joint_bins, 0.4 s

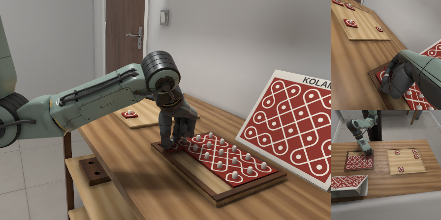R joints 38 1 115 31 -92 -47, 488 -171 22, 3 2 -100, 96 29 3, 0, tips 22 42 129, 24 68 131, 9 53 80, -13 50 71. Torso joints 583. Base. Camera 13 -619 340, 66 68 -31, 73 -68 7

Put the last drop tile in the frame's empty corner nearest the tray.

127 125 128 130 134 126 0 128 128 128 128 128 128 128 128 128 128 128 128 128 128 128 128
